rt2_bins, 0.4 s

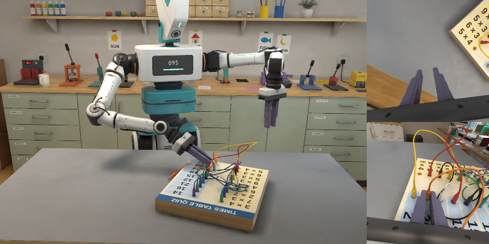R 531 70 70, 51 70 -49, 81 -59 1, 10. L 480 358 202, 0 0 -100, 34 -94 0, 28. Base. Camera 1744 -385 660, -92 25 -30, 26 97 1

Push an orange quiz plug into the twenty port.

0 128 128 131 128 127 129 254 128 128 128 128 128 128 200 128 128 128
